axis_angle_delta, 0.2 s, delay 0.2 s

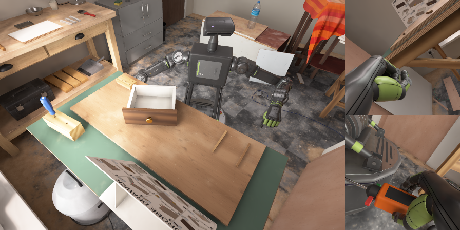R 200 -303 278, -12 32 -94, 34 90 26, 36, tips 15 21 124, 24 72 126, 6 72 125, -10 43 56, -22 42 51. L 499 359 765, 49 -12 -86, -83 23 -51, 0, tips 35 -65 102, 21 -42 64, 5 -40 64, -10 -37 59, -22 -38 54. Base. Camera 1245 -4 1594, -65 -14 -74, -22 97 1

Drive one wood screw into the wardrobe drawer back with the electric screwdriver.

right position: -1.4 -4.4 0.1; rotation: 0.10 -0.03 -0.99 15.7; gripper: 2.1; thumb: 0.6 4.5 -2.1; index: -0.3 -2.4 -0.8; middle: -0.2 -2.2 -0.9; ring: 0.0 0.0 0.0; little: 0.1 0.0 0.0
left position: 0.0 0.0 0.0; rotation: 0.41 0.89 0.21 0.1; thumb: 0.0 0.0 0.0; index: 0.0 0.0 0.0; middle: 0.0 0.0 0.0; ring: 0.0 0.0 0.0; little: 0.0 0.0 0.0
base: 0.0 0.0 0.0
